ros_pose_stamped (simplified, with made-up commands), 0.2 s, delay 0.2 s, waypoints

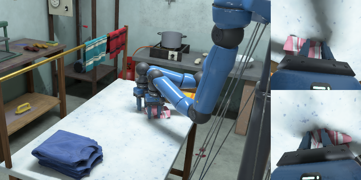R 492 -62 15, -6 0 -100, -59 -80 4, 36. L 403 2 15, -2 -3 -100, 83 55 -3, 40. Base. Camera -29 1349 759, 35 -85 -39, -92 -39 5
right_pose: {position: {x: 0.4920, y: -0.0623, z: 0.0147}, orientation: {x: 0.950, y: -0.312, z: -0.029, w: 0.010}}
right_gripper: {position: 0.0359}
left_pose: {position: {x: 0.4030, y: 0.0020, z: 0.0146}, orientation: {x: -0.473, y: -0.881, z: 0.017, w: 0.001}}
left_gripper: {position: 0.0401}
base: {forward: 0.0000, left: 0.0000, turn_left: 0.000}

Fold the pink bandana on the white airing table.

right_pose: {position: {x: 0.4917, y: -0.0623, z: 0.0104}, orientation: {x: 0.949, y: -0.313, z: -0.029, w: 0.010}}
right_gripper: {position: 0.0327}
left_pose: {position: {x: 0.4032, y: 0.0020, z: 0.0104}, orientation: {x: -0.473, y: -0.881, z: 0.017, w: 0.000}}
base: {forward: -0.0002, left: 0.0001, turn_left: 0.001}
